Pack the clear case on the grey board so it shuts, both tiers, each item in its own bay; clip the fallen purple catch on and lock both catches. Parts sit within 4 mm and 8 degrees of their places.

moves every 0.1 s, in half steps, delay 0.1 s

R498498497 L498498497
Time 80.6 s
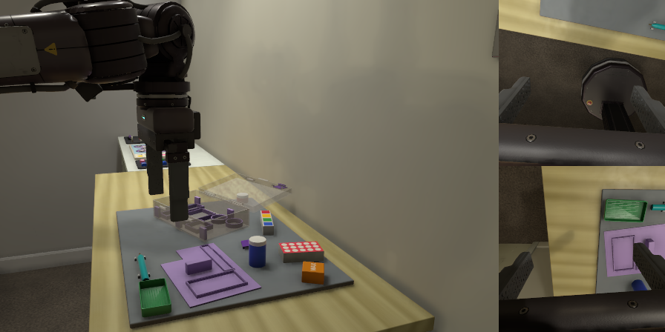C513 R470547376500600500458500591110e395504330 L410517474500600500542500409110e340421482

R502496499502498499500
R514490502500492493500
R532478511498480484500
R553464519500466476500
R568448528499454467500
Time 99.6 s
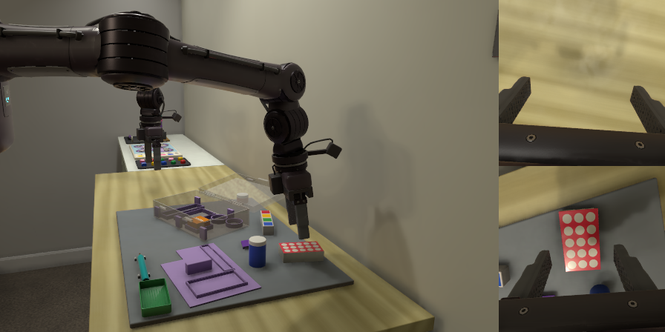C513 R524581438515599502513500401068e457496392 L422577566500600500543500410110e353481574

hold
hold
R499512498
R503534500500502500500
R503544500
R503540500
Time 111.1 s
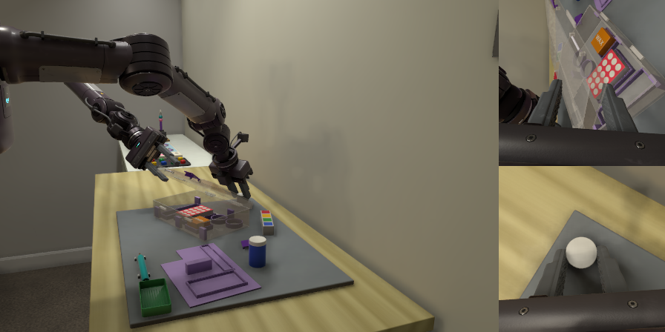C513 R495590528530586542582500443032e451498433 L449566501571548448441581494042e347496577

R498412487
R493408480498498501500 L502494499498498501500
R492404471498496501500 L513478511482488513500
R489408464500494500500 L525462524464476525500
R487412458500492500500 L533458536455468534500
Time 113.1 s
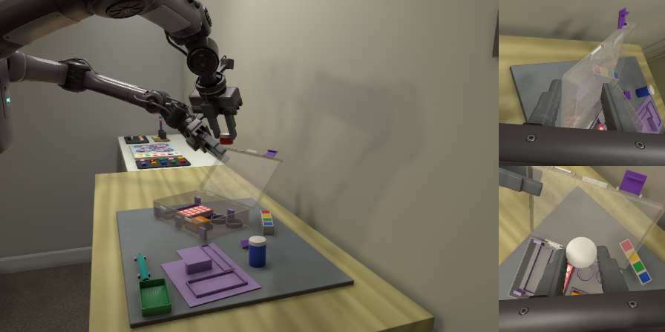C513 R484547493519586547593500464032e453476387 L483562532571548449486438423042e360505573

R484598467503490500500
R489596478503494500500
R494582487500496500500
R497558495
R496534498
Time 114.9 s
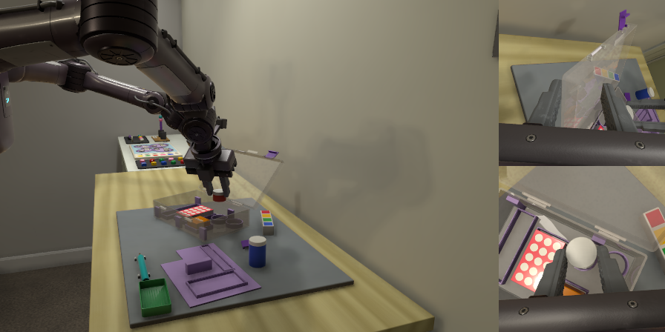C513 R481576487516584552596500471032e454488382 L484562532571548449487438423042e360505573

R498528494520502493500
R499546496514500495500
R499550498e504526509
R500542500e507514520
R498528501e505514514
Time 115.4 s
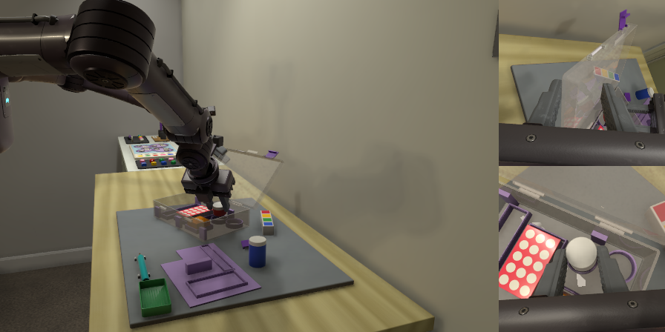C513 R481587486519578560596500470032e454495380 L484562532571548449487438423042e360505573

R499516498e503514505
R498510497e505506507
hold
hold
hold
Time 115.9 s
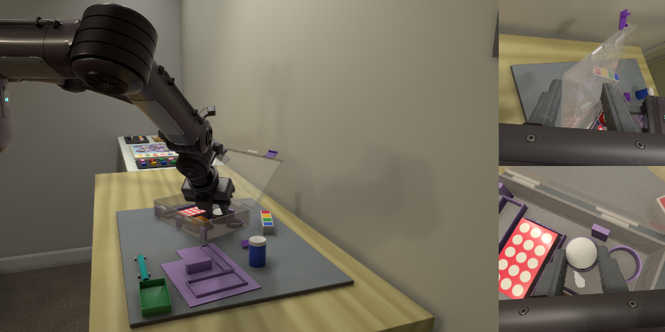C513 R481590486519578560596500470032e454496380 L484562532571548449487438423042e360505573

hold
R498500501500502500505
hold
R498500501500500500500
hold
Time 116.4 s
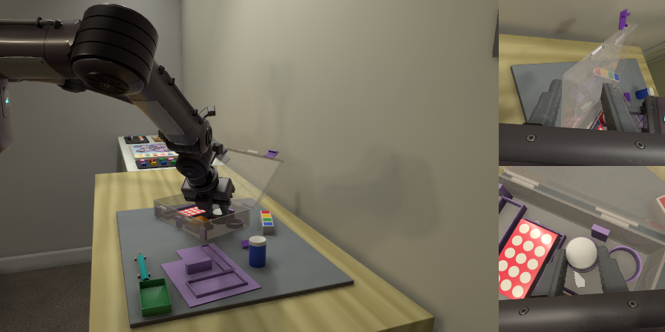C513 R481590486519578560595500470037e454497380 L483562532571548449487438423042e360505573

hold
hold
R498480497
R499446498
R516430491497494500506
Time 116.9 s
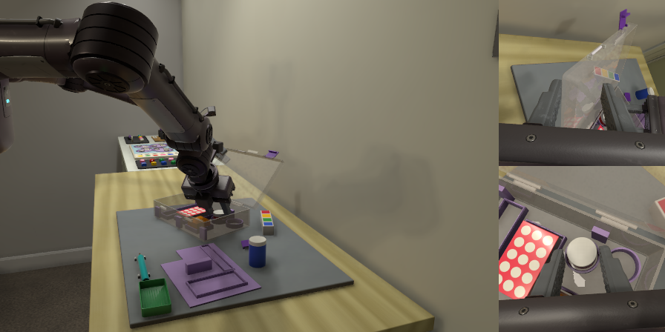C513 R481585486519578560595500470037e454494379 L484562532571548449487438423042e360505573

R550442477491484501500
R577464467488476501500
R591486463487472502500
R589502464487472502500
R580510468490474503500
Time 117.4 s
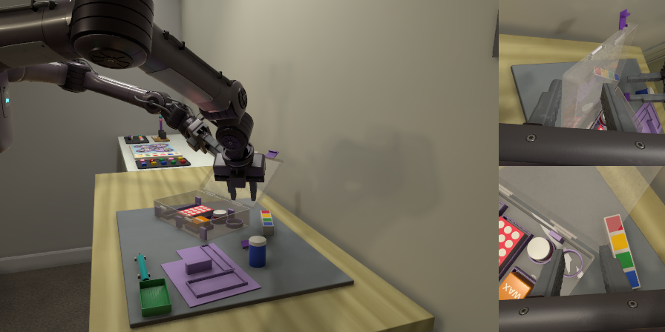C513 R501577478505584554600499492037e455488384 L484562532571548449487438423042e360505573

R558516474494480502500
R533518484497490500500
R513514491499496498500
hold
hold
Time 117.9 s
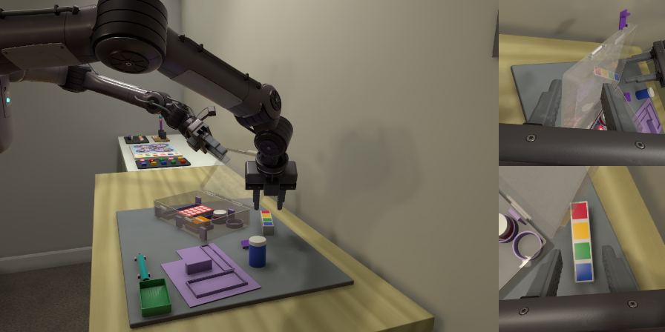C513 R510581474499586552600500502043e456490391 L484562532571548449487438423042e360505573

R497500500
hold
R498508504
R496526515
R496538522498500501500
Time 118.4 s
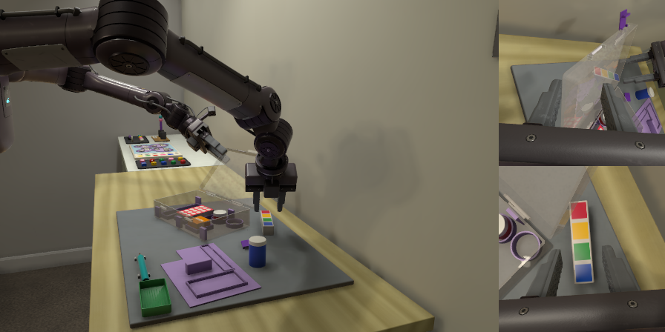C513 R510584476499586552600500502043e457492393 L484562532571548449487438423042e360505573

R499536523
R498526518
R497516510
R497508502
hold
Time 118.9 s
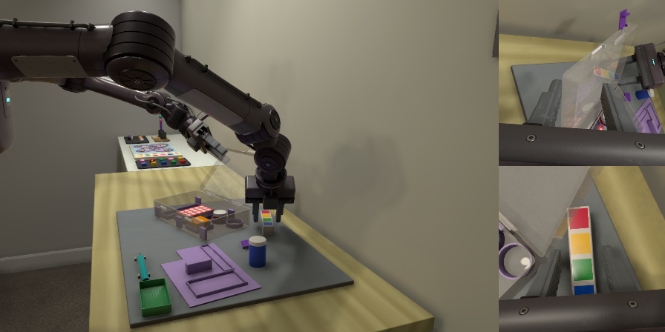C513 R510591480499586551600500502043e457496398 L484562532571548449487438423042e360505573

hold
R497496500500500500479
hold
R497498500
hold
hold
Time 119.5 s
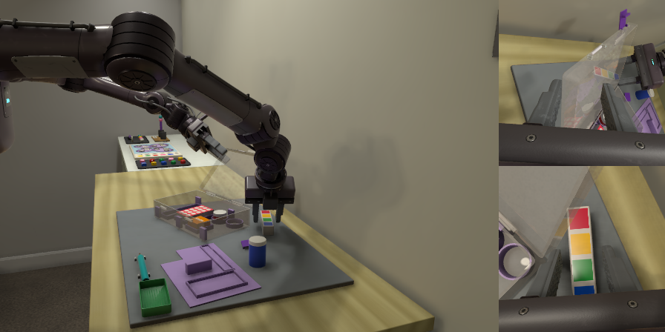C513 R510591480499586551600500502036e457496399 L484562532571548449487438423042e360505573

hold
hold
hold
R519488475500500500496
R538472453
R531436461
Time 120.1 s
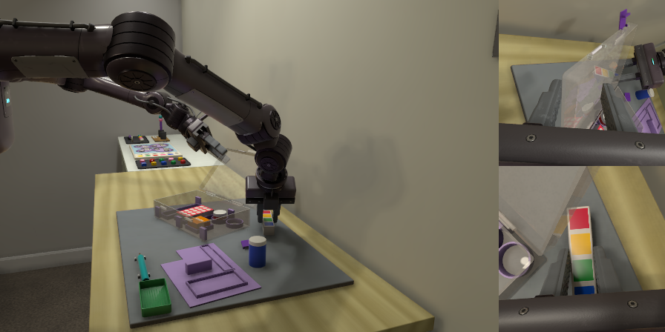C513 R513589477499586551600500502025e457495397 L484562532571548449487438423042e360505573

R512406482
R496390498499502498500
R488390504500504500500
R483394507498506501500
R475398510498508501500
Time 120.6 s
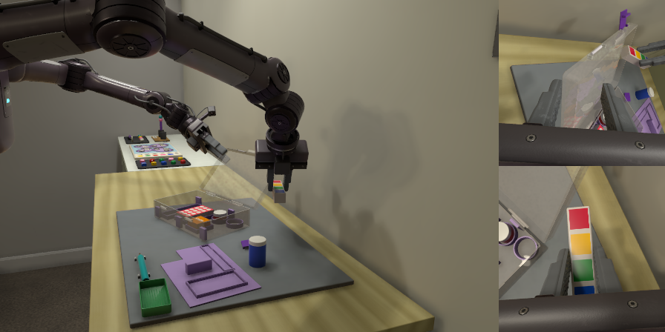C513 R515563474500586551600500499025e455480391 L483562532571548449487438423042e360505573

R455410520497516500500e484448487
R438428527496524501500e484458484
R422464535496530501500e492482489
R411500541497534502500e499498498
R408518543498536501500e503502510
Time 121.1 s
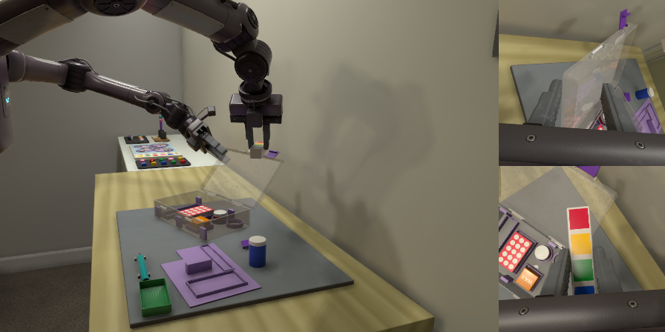C513 R500545481511588547598500478025e451471385 L483562532571548449486438423042e360505573

R408520543498536501500
R405520543500536500500
R405522543502536499500
R408526540502536499500
R413532540503536498500
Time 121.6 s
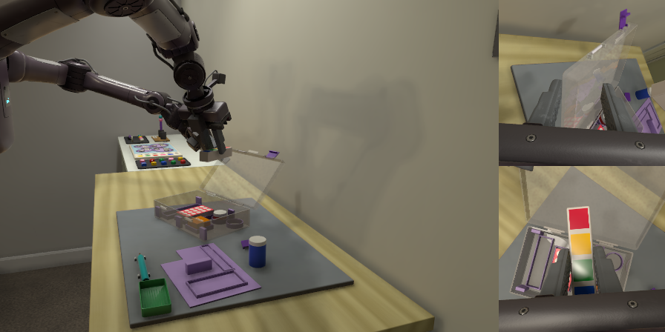C513 R474552494526588540584500446025e453471396 L483562532571548449487438423042e360505573

R422550535503532498500e504508585
R434568527503526498500
R454574518503518498500
R474572508502510499500
R488552501
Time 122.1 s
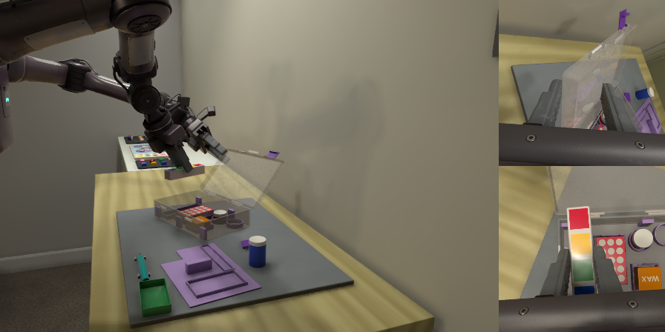C513 R457568502537586535569499427025e454478415 L483562532571548449487438423042e360505573

R496530498503502500500
R498518497
R498512497
hold
R499500498
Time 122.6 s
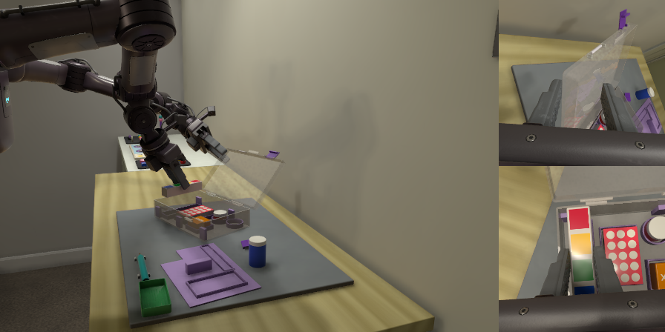C513 R456576502538586535568500426025e454481416 L483562532571548449487438423042e360505573

hold
hold
R499526496
R502554496499502498500
R502556496e501532519
R499542498e499520513
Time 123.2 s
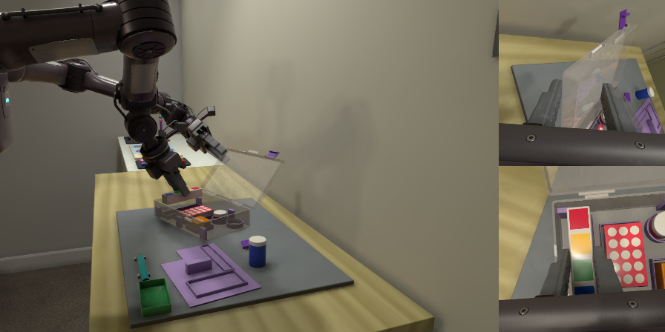C513 R456584502538586534567499426025e454486419 L483562532571548449487438423042e360505573

R499528498
R498518497
hold
hold
R500498497
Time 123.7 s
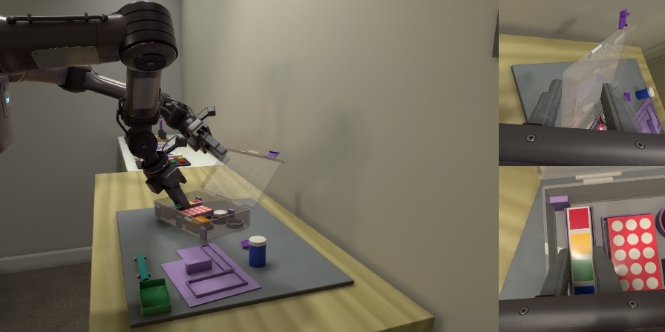C513 R456590502538586534567499426025e454489420 L483562532571548449487438423042e360505573

hold
R499498496500500500510
R498498497500500500504
R499494498
R499464498
R503436493500502500524
R516434464500512500500
R533448432499522498500
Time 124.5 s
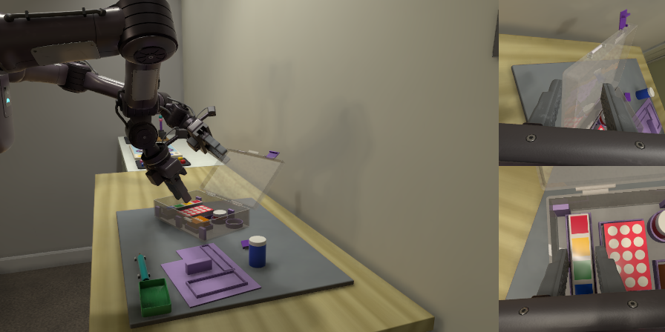C513 R457581501539586533566499425029e455483415 L483562532571548449487438423042e360505573

R544470413498528497500e503478449
R549486407498532494500e501484450
R551492405500532493500e501494450
R549494407500532493500e501498446
R550496404500532493500e499500447
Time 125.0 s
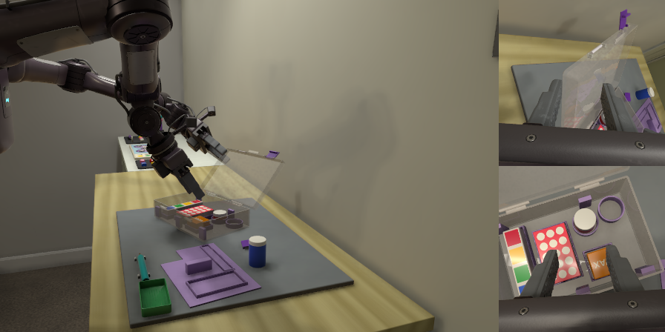C513 R470575477550584520542496409051e455479400 L483562532571548449487438423042e360505573

R548494405500530490500e496500446
R548494405502530489500e495504447
R548494405504530488500e492506444
R548494405504530488500e490506444
R548496405504530488500e488510445
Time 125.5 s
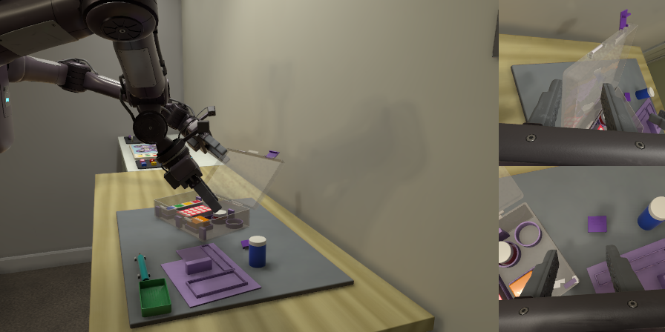C513 R484573451562578505513496401051e453480383 L483562532571548449487438423042e360505573

R544498413505526487500e487516448
R537502425505522487500e487530448
R526508447503516490500e491530463
R514510468501510494500e496526481
R505506487e500518493
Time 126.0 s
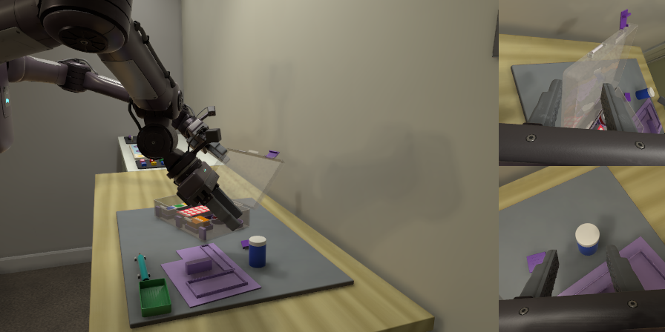C513 R494575431570572494492500400051e449486370 L484562532571548449487438423042e360505573

hold
hold
hold
hold
R513514498e502514499
R528530498e504532495
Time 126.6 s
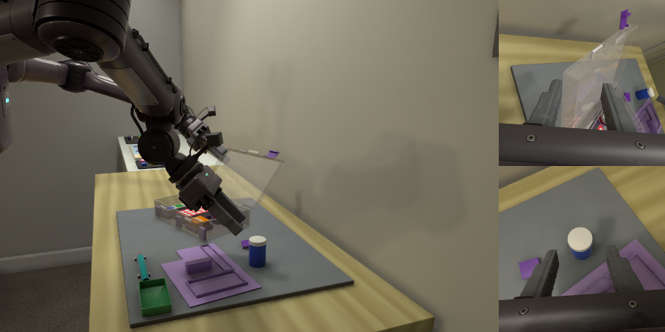C513 R495576430570571494491500400051e449488369 L484562532571548449487438423042e360505573

R529532499
R523526498
R514518500
R507510500
R502504499
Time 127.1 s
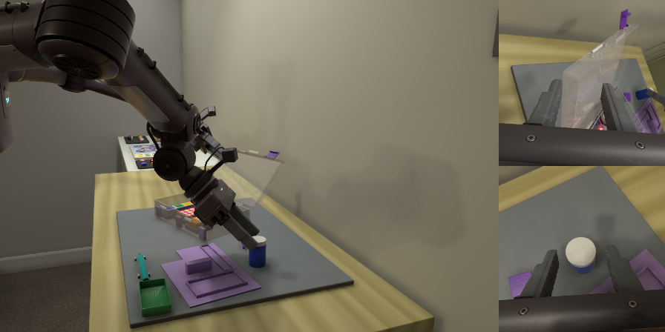C513 R502583430570571493491499400051e450492369 L484562532571548449487438423042e360505573

R499500498
hold
R499498498500500500478
hold
hold
hold
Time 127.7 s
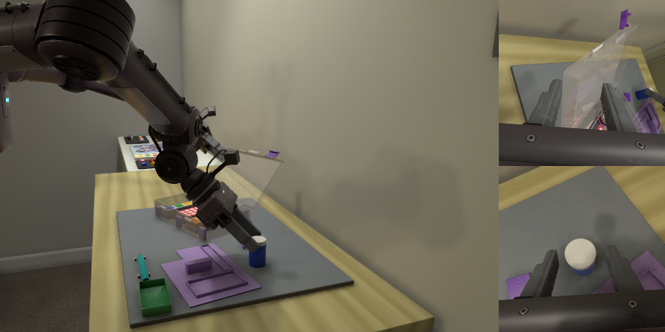C513 R503584430570571493491499400049e450492369 L484562532571548449487438423042e360505573

hold
hold
hold
hold
R496468505502500499497
R495438513
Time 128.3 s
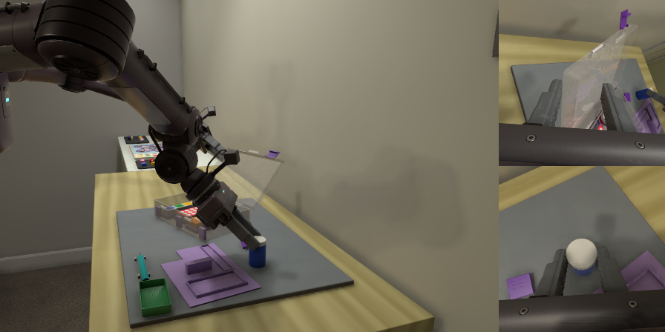C513 R503581430570571494491500400032e449491369 L484562532571548449487438423042e360505573

R490432534500500500500
R483442559
R481460580500498500500e530476587
R477478589e527472604
R476488591499498498500e520474615
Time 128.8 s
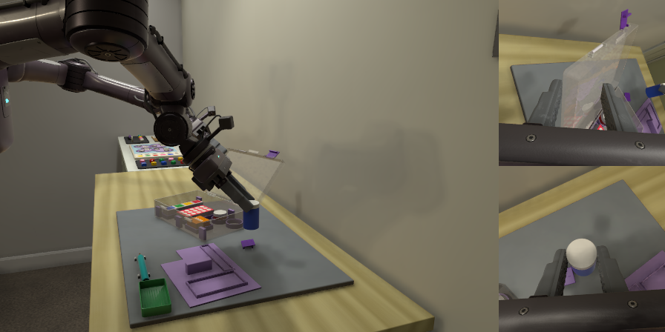C513 R498568447570571495493500400032e454485385 L484562532571548449487438423042e360505573

R476490591e509468616
R474492592500498500500e498466614
R476494588e490476607
R478500579500498500500e487488592
R481502567e482490579
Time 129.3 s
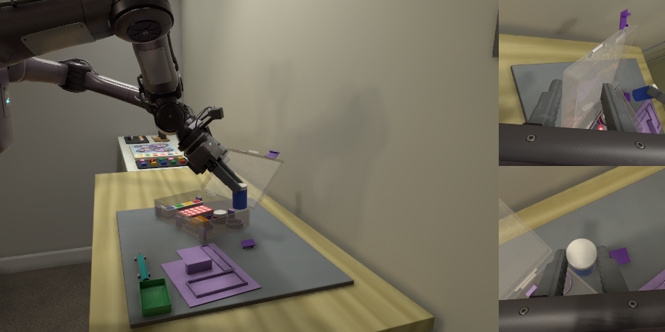C513 R492567472570571496494500400032e454477415 L483562532571548449487438423042e360505573

R486508546e485496555 Le508496497
R492510523
R496506508
hold
hold
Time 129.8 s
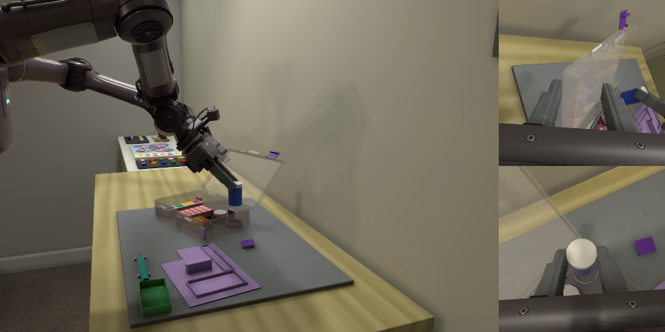C513 R491569480570571496494500400032e451477423 L483562532571548449487438423042e360504573

R498498497500498500500
hold
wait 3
R499498496
hold
R499500496
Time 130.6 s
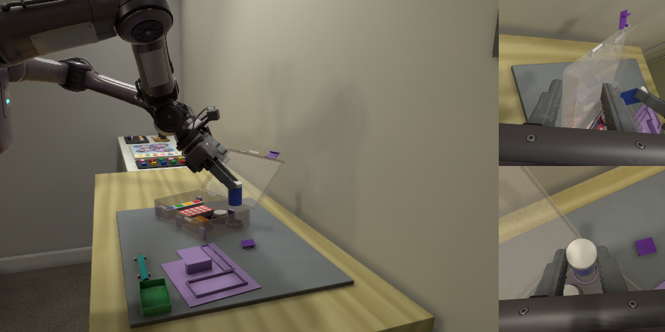C513 R491569479570571496495499400032e452477422 L483562532571548449487438423042e360504573

hold
hold
hold
R499526498
R499554498
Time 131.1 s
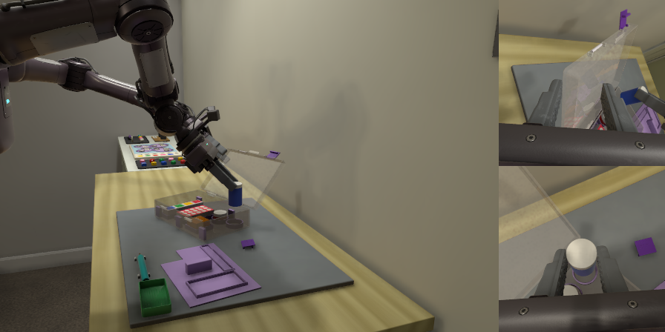C513 R491571479570571496495500400032e452479423 L483562532571548449487438423042e360504573

R498556497
R498542497
R498528497
R498518497
hold
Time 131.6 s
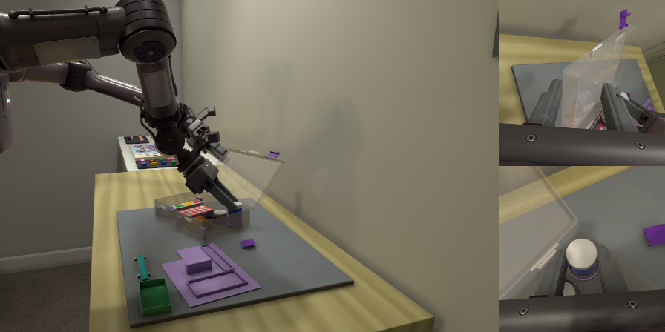C513 R491583479570571496495499400032e452486426 L483562532571548449487438423042e360504573

hold
R499500498
hold
R498500497503500500505
hold
R498500497500500500500
hold
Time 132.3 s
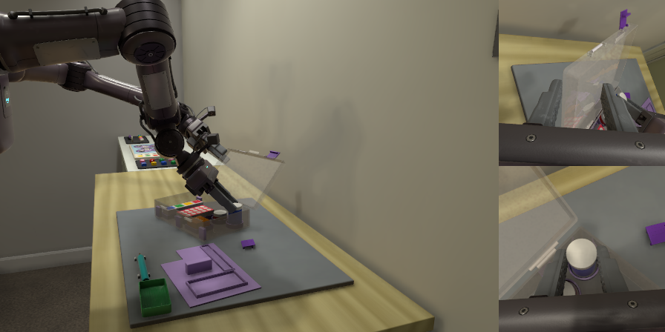C513 R491583479571571497495500400037e452486426 L483562532571548449487438423042e360504573

R500494497
R498466494500500503500
R496440483499498506495e500456473
R490440458496492512500
R481456432492486520500
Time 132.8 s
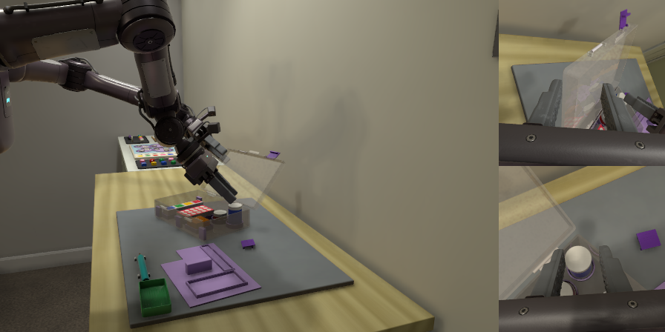C513 R490573475567574497498498400037e453478418 L483562532571548449487438423042e360504573

R478478417491482526500
R479492415492482527500
R477500416492482527500
R477502416492480527500
R477504416494478526500e482520388
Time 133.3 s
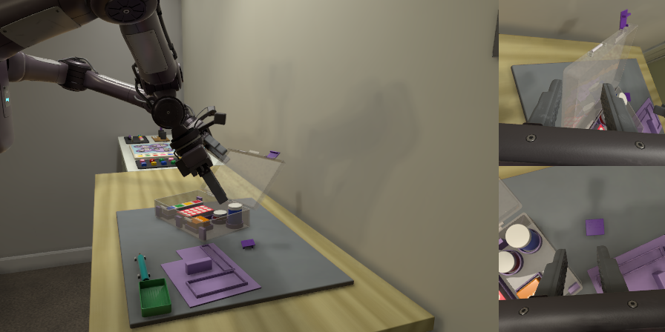C513 R484571452546589501518492402032e452473387 L484562532571548449487438423042e360504573

R476504417496478525500e474528391
R474506415496480525500e468528403
R476506417497480527500e463540406
R478516420498478526500
R480526423499480523500
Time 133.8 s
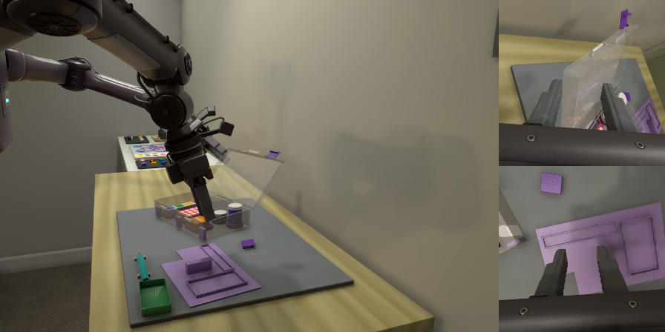C513 R477573430522597506539497408032e442483358 L483562532571548449487438423042e360504573

R484534443499484516500
R489536466500490510500
R494528485e500520497
R497518495e505516504
hold
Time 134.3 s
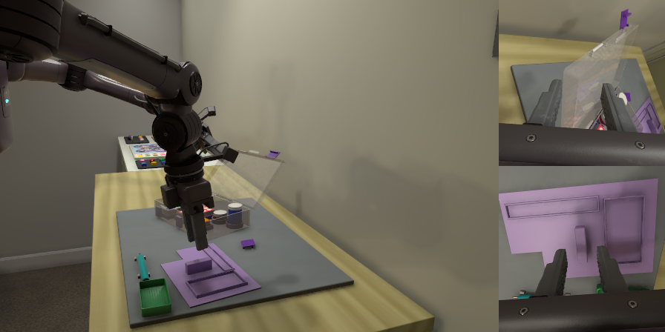C513 R475582421513599507547500412032e438489352 L484562532571548449487438423042e360504573

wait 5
R498498501
hold
hold
hold
R500520503
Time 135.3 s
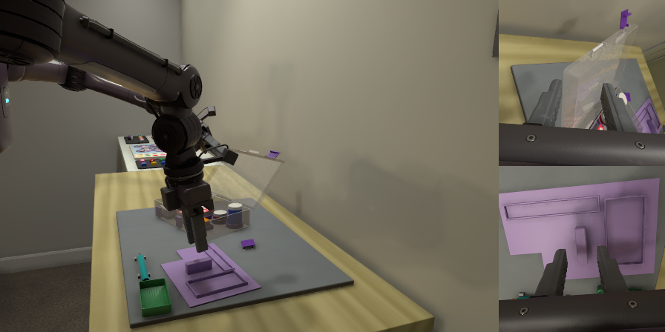C513 R475582421513599507547500411032e438489352 L484562532571548449487438423042e360504573

R502542503
R504544502e514524512
R502534503500498500500
R500524503
R501514502
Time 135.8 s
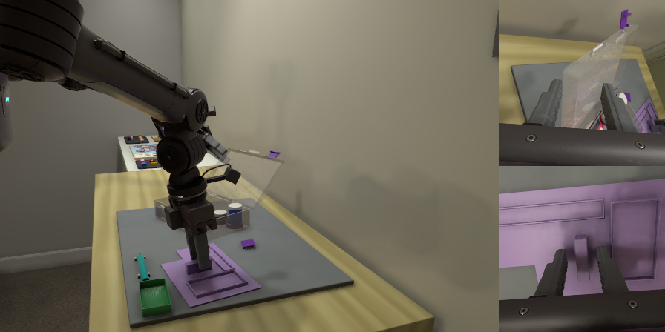C513 R476592422513599507547500412032e441493355 L484562532571548449487438423042e360504573

R499506498
hold
R497498500
R497498500500500500477
hold
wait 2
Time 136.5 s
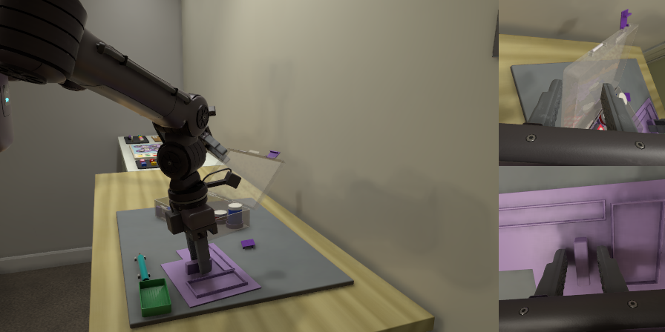C513 R476593422513599507547500412032e441493355 L484562532571548449487438423042e360504573

hold
hold
hold
R498498501500500500495
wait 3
R497462502500504500500
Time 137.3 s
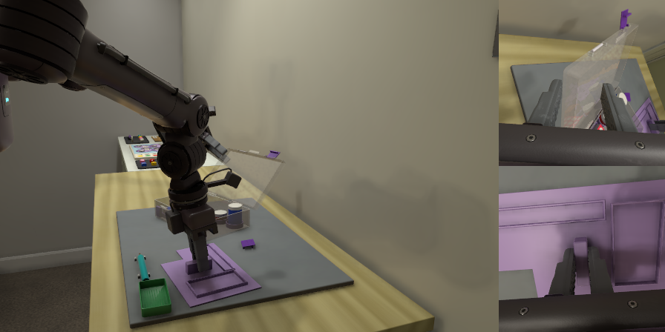C513 R476593422513599507547500412013e441493355 L484562532571548449487438423042e360504573

R496426508500510500500
R496420525502532503500
R494434543505556507500
R493460556505568507500e536478558
R493484559503572508500e539480566
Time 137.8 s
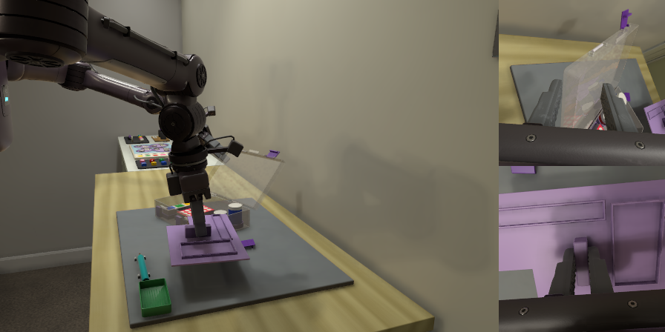C513 R475576431511599505511504401013e444488360 L484562532571548449487438423042e360504573

R493494559503572508500
R492496557503574505500e532490566
R492496557503574505500e528484571
R492494557503574505500e523476574
R492494557502574503500e519480572
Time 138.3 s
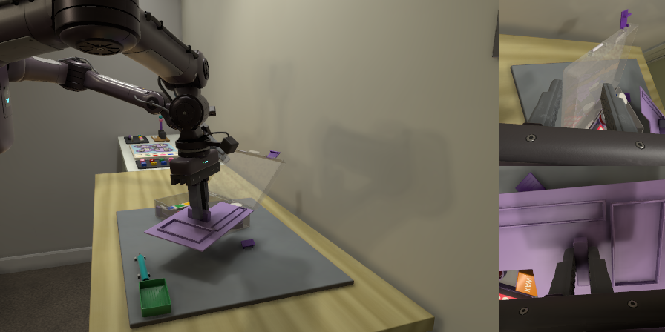C513 R474576447507600501443505418013e452483378 L484562532571548449487438423042e360504573

R493494559502574503500e515480573
R493496556502574503500e512484575
R493494556500574503500e508488577
R492494557500574503500e506496574
R492494557500576500500e502496572
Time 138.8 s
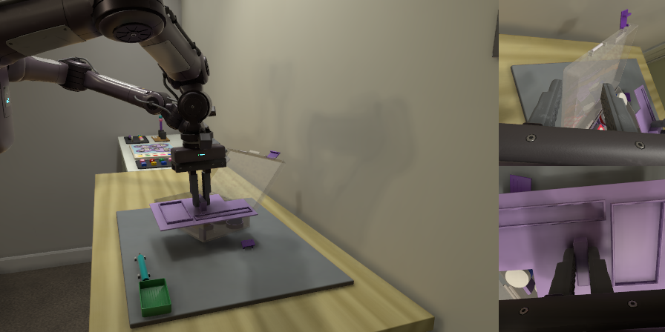C513 R472575464504600497403503475013e455479398 L484562532571548449487438423042e360504573

R493496556500576500500e498494573
R493496556498574501500e494496575
R493494556497574500500e492502575
R492496555497572500500e488502572
R491500550497568500500e485504569
